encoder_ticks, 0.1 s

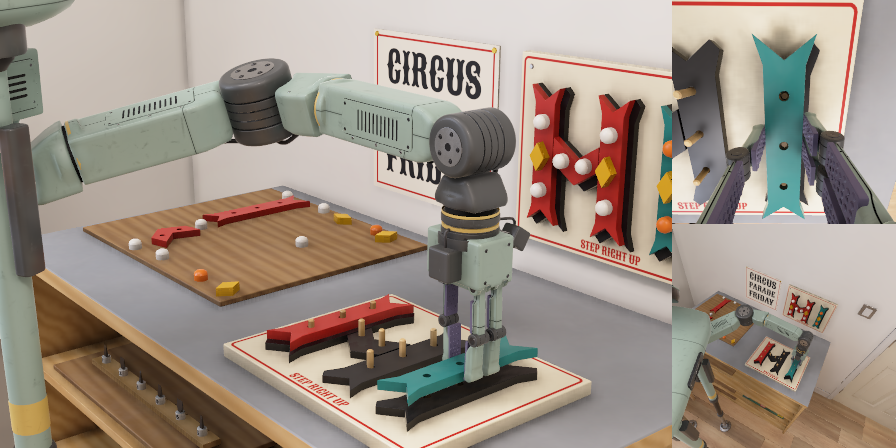R joints 50 105 97 69 74 89 -91, 287 -624 61, 0 0 -100, -46 -89 0, 35. Torso joints 616. Base. Camera -750 -964 556, 86 42 -30, 43 -90 -1
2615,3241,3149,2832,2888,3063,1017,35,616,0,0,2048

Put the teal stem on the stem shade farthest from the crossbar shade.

2613,3231,3155,2839,2896,3052,1014,26,616,0,0,2048
